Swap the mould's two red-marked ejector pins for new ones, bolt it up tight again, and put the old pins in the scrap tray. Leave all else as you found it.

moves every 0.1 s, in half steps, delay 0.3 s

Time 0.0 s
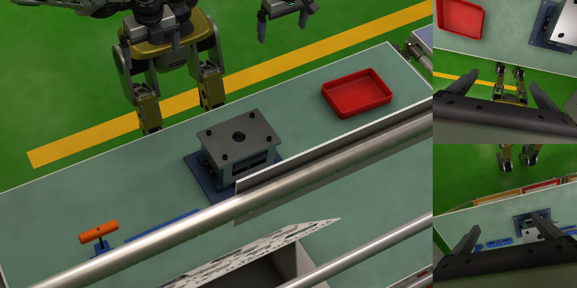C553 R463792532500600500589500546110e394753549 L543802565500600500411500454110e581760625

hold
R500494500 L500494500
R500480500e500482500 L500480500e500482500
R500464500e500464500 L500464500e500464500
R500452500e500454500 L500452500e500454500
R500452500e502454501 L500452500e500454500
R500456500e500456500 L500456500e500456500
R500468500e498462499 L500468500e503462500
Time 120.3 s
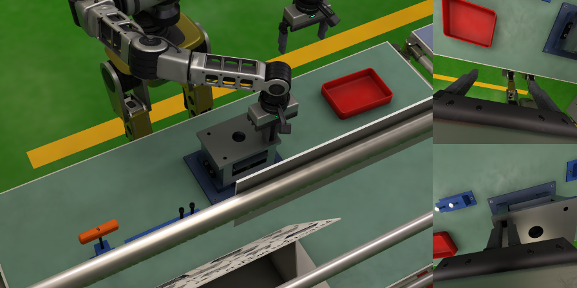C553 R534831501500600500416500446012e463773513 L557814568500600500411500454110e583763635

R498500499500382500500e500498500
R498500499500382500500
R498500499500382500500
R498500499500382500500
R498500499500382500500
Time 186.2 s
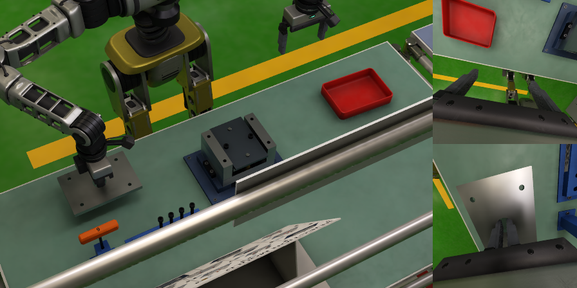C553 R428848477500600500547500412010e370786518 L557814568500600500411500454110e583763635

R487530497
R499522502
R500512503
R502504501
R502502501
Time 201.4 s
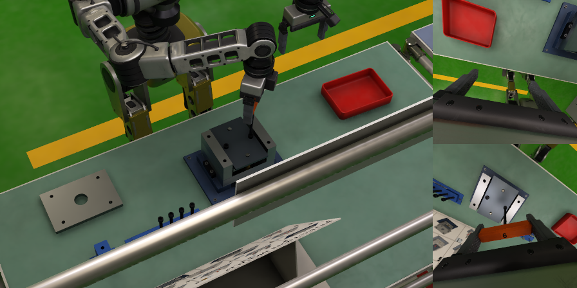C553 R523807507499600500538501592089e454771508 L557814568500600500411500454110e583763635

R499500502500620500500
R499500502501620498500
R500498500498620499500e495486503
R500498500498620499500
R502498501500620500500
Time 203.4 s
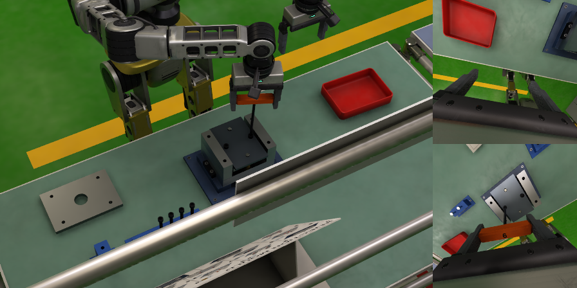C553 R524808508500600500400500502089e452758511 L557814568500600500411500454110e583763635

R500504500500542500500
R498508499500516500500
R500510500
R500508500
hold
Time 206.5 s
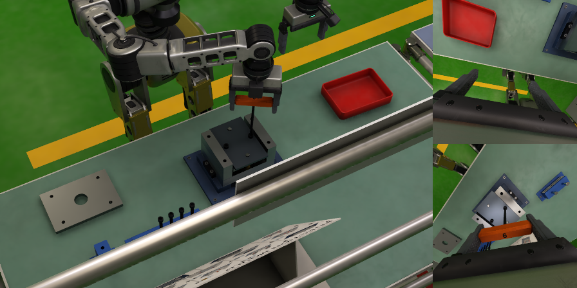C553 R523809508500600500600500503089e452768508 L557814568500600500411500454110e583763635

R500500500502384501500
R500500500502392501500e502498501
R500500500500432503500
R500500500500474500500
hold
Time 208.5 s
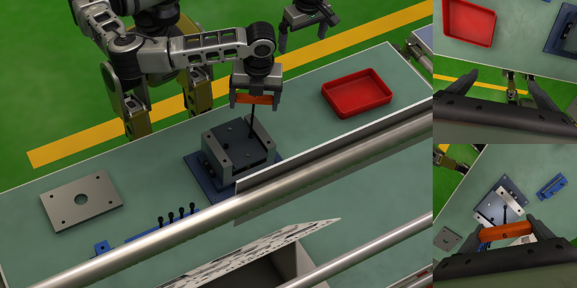C553 R523807508499600500599500483089e453766509 L557814568500600500411500454110e583763635

R500498500498620499500
R500500500498620499500
R500498500498620499500
R502500501500622500500
R502500501500622500500
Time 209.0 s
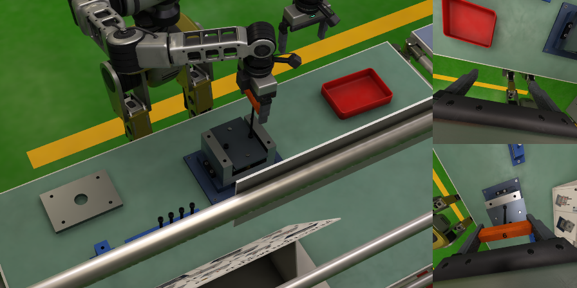C553 R523807508499600500529500404089e452763510 L557814568500600500411500454110e583763635

R501498498500620500500
R500498497498620499500
R500500500498620499500e498480509
R500500500500620500500
R500498500500622500500
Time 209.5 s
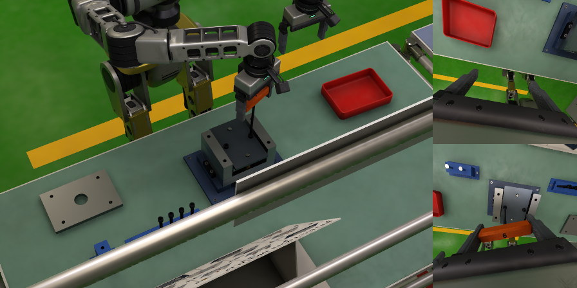C553 R524807508500600500427500432089e452760511 L557814568500600500411500454110e583763635

R498498499500622500500
R498500499500614500500
R500502500500580500500
R500504500500542500500
R500510500500516500500
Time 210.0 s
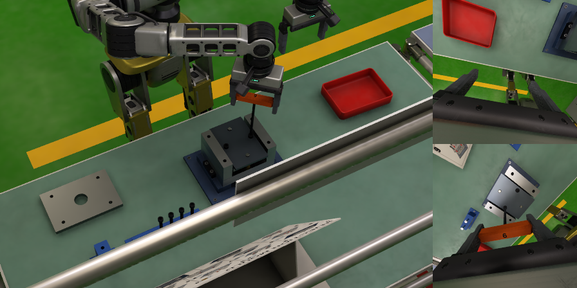C553 R523807507500600500406500535089e452756513 L557814568500600500411500454110e583763635

R500512500
hold
hold
R500500500
hold
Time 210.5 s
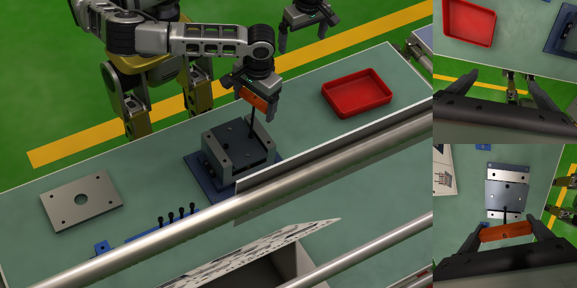C553 R523809507500600500427500569089e452755513 L557814568500600500411500454110e583763635

R500500500499498502500
R500500500499480502500
R500500500500454500500
R498500499500422500500
R500500500500398500500
R500500500502388501500
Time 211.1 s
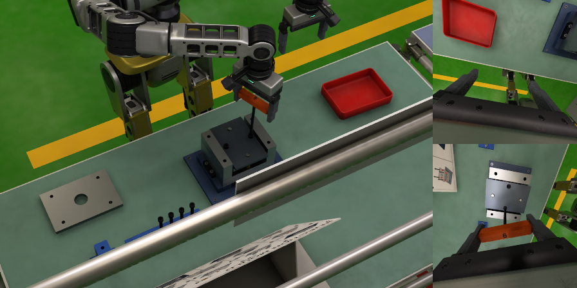C553 R524809508499600500420500561089e452756513 L557814568500600500411500454110e583763635

R500500500502384501500
R499500502500384500500
R497500500500384500500e498506496
R498500499500384500500
R500500500502384501500
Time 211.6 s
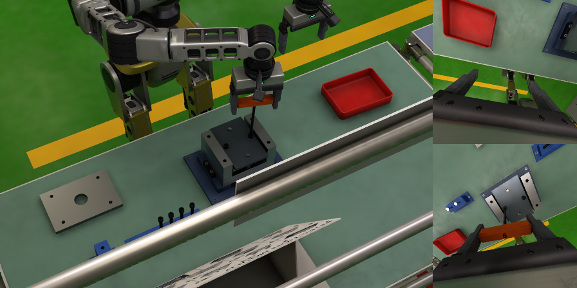C553 R524809508500600500405500470089e452760511 L557814568500600500411500454110e583763635

R500500500499384502500
R500500500499384502500
R498500499500384500500
R498500499502384501500
R498500499500384500500
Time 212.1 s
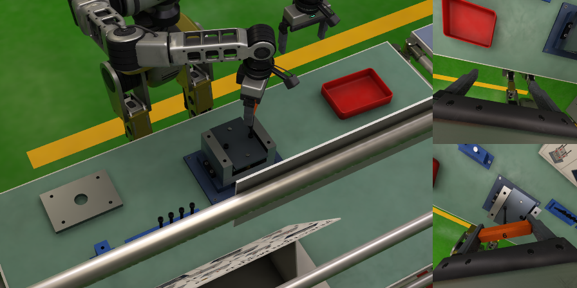C553 R523809508500600500480500402089e452762510 L557814568500600500411500454110e583763635

R498500499500384500500
R498500499500384500500
R498500499500384500500
R500500500499384502500
R501500498500384503500e502504501
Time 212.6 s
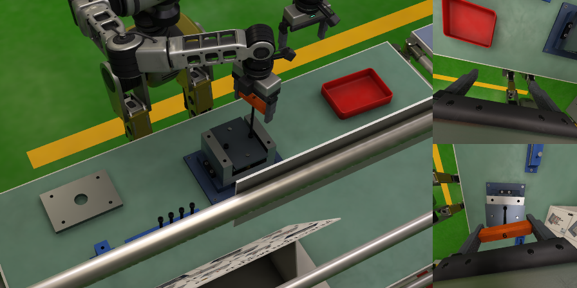C553 R523809508500600500576500435089e452766509 L557814568500600500411500454110e583763635

R501500498502384501500
R500500500502384501500
R500500500500384500500
R500500500500384500500
R500500500502384501500
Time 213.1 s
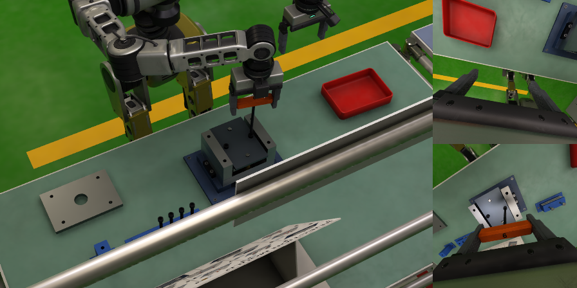C553 R523809507500600500594500535089e453768508 L557814568500600500411500454110e583763635

R500500500502392501500
R500500500500432500500
R500500500500474500500
hold
hold
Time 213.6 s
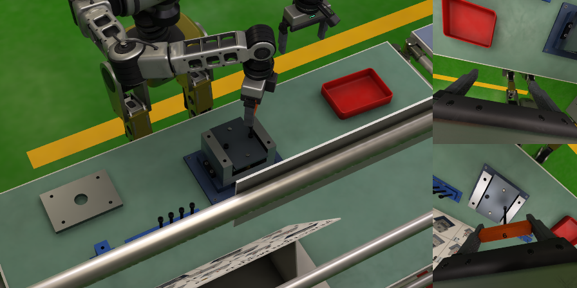C553 R523809507500600500521500598089e453770508 L557814568500600500411500454110e583763635

R500492500499508502500
R500484500500520500500
R500484500500542500500
R497494500498566499500
R499500502498592499500
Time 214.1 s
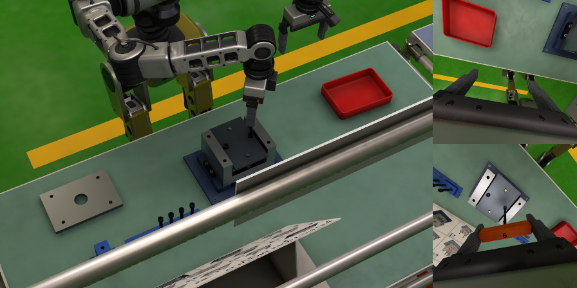C553 R523808507499600500520500598089e454770508 L557814568500600500411500454110e583763635

R500500500500610500500e497486503
R500500500500618500500
R500500500500620500500
R500498500498620499500
R500498503498620499500
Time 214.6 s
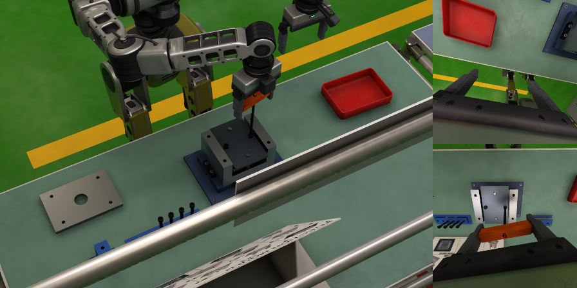C553 R523807507499600500582501557089e453768508 L557814568500600500411500454110e583763635

R500500503500620500500
R500500500500620500500
R500500500498622499500
R500500500498622499500
R500500500500620500500
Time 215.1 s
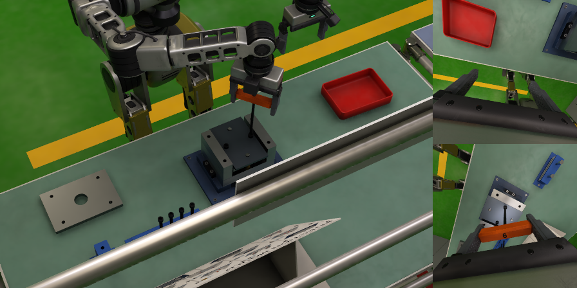C553 R523807508499600500588501452089e453765509 L557814568500600500411500454110e583763635

R502498501500620500500e499482507
R502498501498620499500
R500498500498622499500
R498500499500622500500
R501500498500620500500
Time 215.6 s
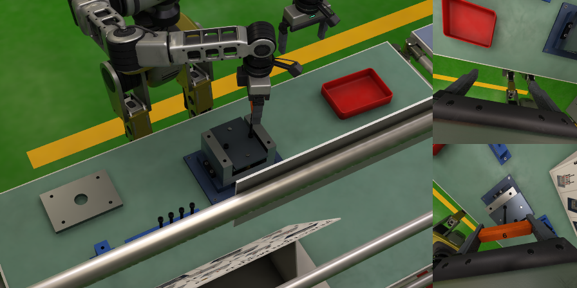C553 R523807508500600500496500400089e452763510 L557814568500600500411500454110e583763635

R503500500500620500500
R500500500500620500500
R498498499497620500500
R498498499497622500500
R500500500500622500500e500478510
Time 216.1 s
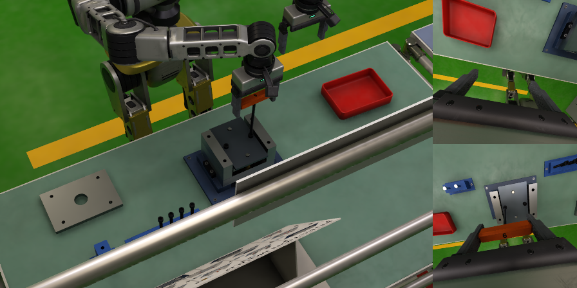C553 R524807508500600500409500459089e452759511 L557814568500600500411500454110e583763635

R500500500501614498500
R500502500500580500500
R500504500500542500500
R500508500500516500500
R500510500
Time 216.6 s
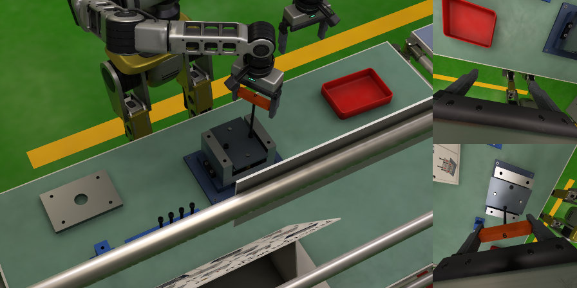C553 R523807507500600500420500559089e452754513 L557814568500600500411500454110e583763635

R500508500
hold
hold
hold
R500500500500480500500
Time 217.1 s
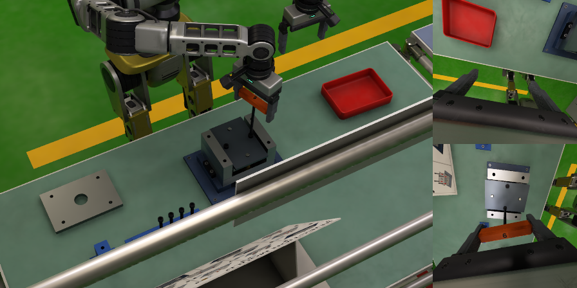C553 R524809507500600500427500568089e452754513 L557814568500600500411500454110e583763635

R500500500500452500500
R500500500500422500500
R500500500500398500500
R500500500500386500500
R500500500500384500500
R500500500500386500500
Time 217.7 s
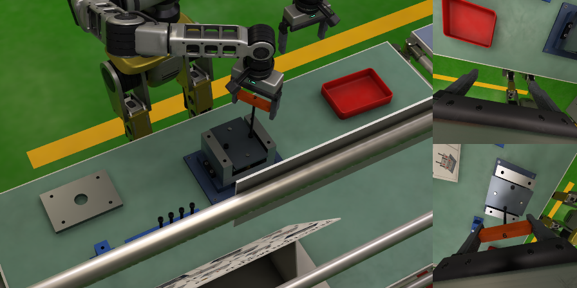C553 R524809508500600500409500541089e452756512 L557814568500600500411500454110e583763635

R500500500500386500500
R500500500500384500500
R500500500500384500500
R500500500500384500500
R500500500500384500500
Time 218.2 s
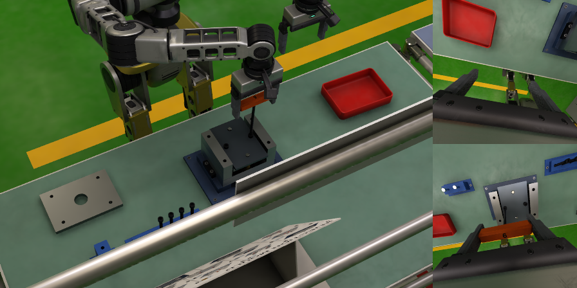C553 R524809508500600500419500442089e452760510 L557814568500600500411500454110e583763635

R498500499500384500500e501506498
R498500499500384500500
R498500499500384500500
R500500500500384500500
R500500500500384500500
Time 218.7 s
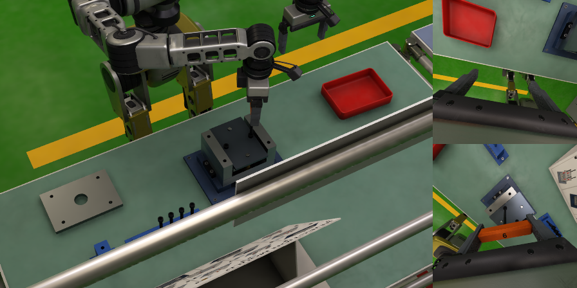C553 R523809508500600500512500401089e452764509 L557814568500600500411500454110e583763635

R500500500500384500500
R500500500500384500500
R501500498502384501500
R501500498502384501500
R500500500500384500500
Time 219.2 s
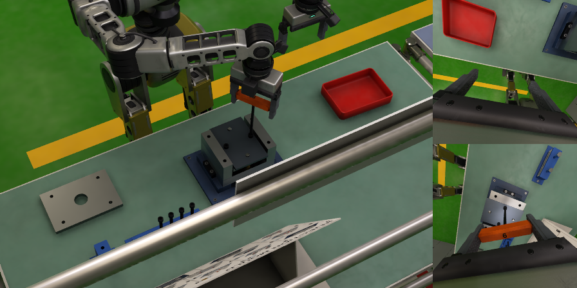C553 R523809508500600500592500462089e452767508 L557814568500600500411500454110e583763635

R500500500500384500500e498502499
R500500500500384500500
R500500500502384501500
R500500500502392501500
R500500500500432500500
